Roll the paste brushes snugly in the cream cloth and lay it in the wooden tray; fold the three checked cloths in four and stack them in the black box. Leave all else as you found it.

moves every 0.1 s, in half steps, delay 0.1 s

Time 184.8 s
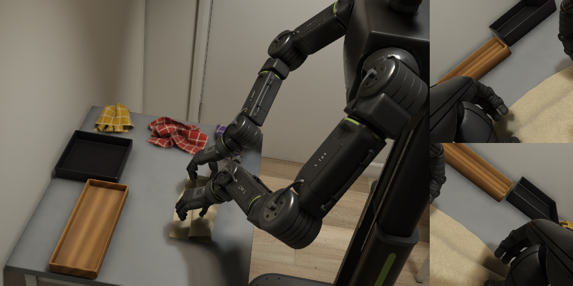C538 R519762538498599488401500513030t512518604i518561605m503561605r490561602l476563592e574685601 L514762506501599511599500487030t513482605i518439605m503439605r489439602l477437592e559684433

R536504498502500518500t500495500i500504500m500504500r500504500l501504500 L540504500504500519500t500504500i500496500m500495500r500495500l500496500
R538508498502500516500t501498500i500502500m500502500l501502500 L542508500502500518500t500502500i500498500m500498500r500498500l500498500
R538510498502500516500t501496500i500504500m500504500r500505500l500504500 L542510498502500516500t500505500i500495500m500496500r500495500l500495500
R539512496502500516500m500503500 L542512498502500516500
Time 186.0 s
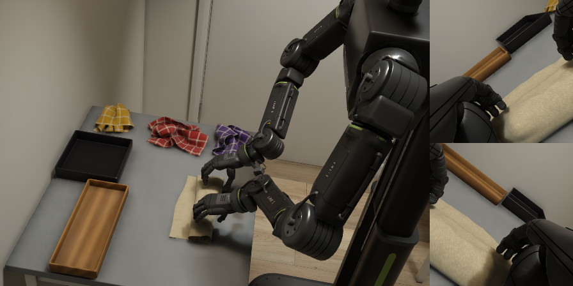C538 R529764537480598491403481513045t513511604i518568605m503568605r490569602l477570592e584691602 L525764506483598514597519487045t512490605i518431605m503432605r489431602l477429592e570689431

L478476458499534506500
L475476453499536506500
L474478455499538506500
L476480457499538508500
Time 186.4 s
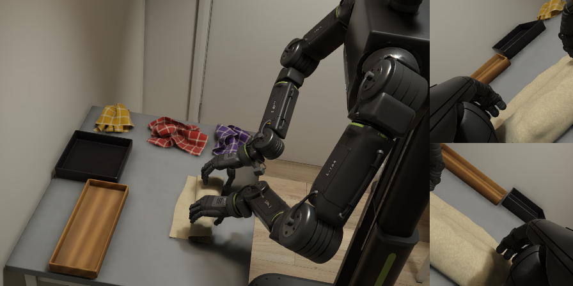C538 R529764537480598491403481513045t513511604i518568605m503568605r490569602l477570592e584690602 L522761500483597516594521473045t512490605i518431605m503432605r489431602l477429592e567683424

L476484461499540508500
L475488465499540508500
L475494467503540508500
L477496470505538509500
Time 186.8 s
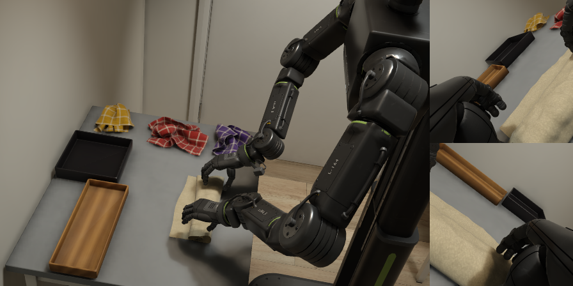C538 R529764537480598491403481513045t513511604i518568605m503568605r490569602l477570592e584690602 L519759495482597519586524456045t512490605i518431605m503432605r489431602l477429592e565677418

L477498474509538509500
L478498478509538509500
L480502478507538509500
L485508470503534508500
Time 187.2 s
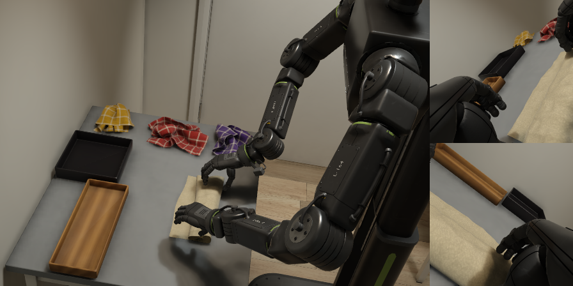C538 R529764537480598491403481513045t513511604i518568605m503568605r490569602l477570592e584690602 L514758491482594528572532438045t512490605i518431605m503432605r489431602l477429592e569677415

L488512463501532506500
L486512462503532508500
L481508468507534509500
L478508476509536511500
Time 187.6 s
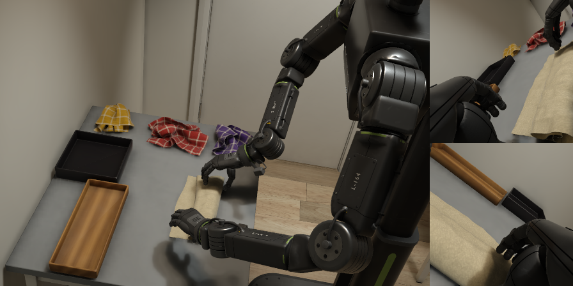C538 R529764537480598491403481513045t513511604i518568605m503568605r490569602l477570592e584690602 L511759486485593533557535426045t512490605i518431605m503432605r489431602l477429592e581686420

L476510480509538511500
L478512482509538511500
L479514484509538509500
L479516486509538509500
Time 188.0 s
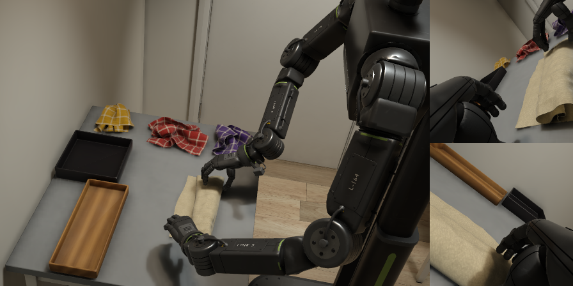C538 R529764537480598491403481513045t513511604i518568605m503568605r490569602l477570592e584690602 L508761483487591540539542418045t512490605i518431605m503432605r489431602l477429592e578690427

L479520488509540509500
L479524490507540509500
L484518494507532509500
L492510499504522504500
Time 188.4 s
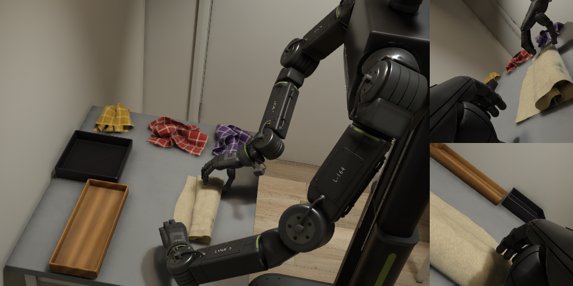C538 R529764537480598491403481513045t513511604i518568605m503568605r490569602l477570592e584690602 L504764480492588547519548414045t512490605i518431605m503432605r489431602l477429592e566690437

L498502502502510502500
R504498500 L502498500
hold
hold
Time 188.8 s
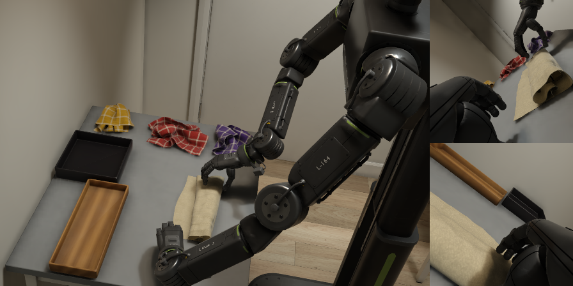C538 R529764537480598491403481513045t513511604i518568605m503568605r490569602l477570592e584690602 L503766480494587550510550414045t512490605i518431605m503432605r489431602l477429592e556688445

hold
R494496501500500498500t500503500i500498500m500499500r500498500l500499500 L510494505496488498500t500499500i500502500m500501500r500502500l500501500
R488492501498500496500t500508500i500496500m500498500r500497500l500497500 L519486510495476493500t500497500i500503500m500502500r500503500
R482488500499500494500t500501500i500499500m500499500r500497500e478488504 L529478515493466491500t500494499i500502500m500501500l500503500
